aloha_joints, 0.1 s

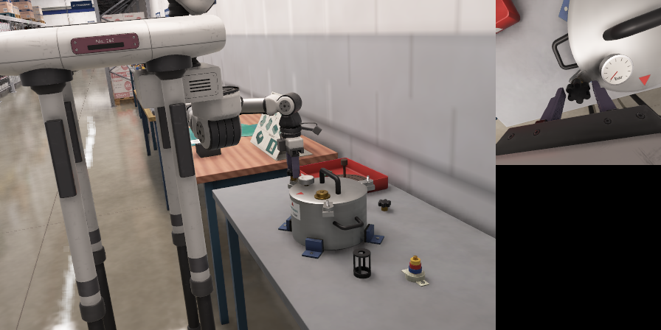R joints -99 90 87 144 87 92 141, 500 131 181, 0 0 -100, -10 -99 0, 51. Torso joints 688. Base. Camera -26 -1242 660, 25 92 -29, 95 -29 -9
[-1.721, 1.570, 1.512, 2.507, 1.524, 1.607, 2.455, 0.46, 0.688, 0.000, 0.000, 0.000]

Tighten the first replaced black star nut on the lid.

[-1.722, 1.587, 1.518, 2.507, 1.518, 1.590, 1.959, 0.46, 0.688, 0.000, 0.000, 0.000]
